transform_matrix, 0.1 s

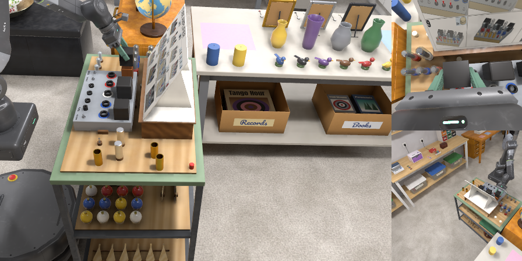R 531 282 178, 50 0 -87, 2 -100 1, 56. Base. Camera 713 -1134 1068, 7 73 -68, 100 -3 7
matrix: 0.867 0.016 0.499 0.531 0.020 -1.000 -0.002 0.282 0.499 0.012 -0.867 0.178; gripper: 0.056
base: 0.000 0.000 0.000

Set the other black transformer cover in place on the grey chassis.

matrix: 0.867 0.016 0.499 0.531 0.020 -1.000 -0.002 0.281 0.498 0.011 -0.867 0.174; gripper: 0.042
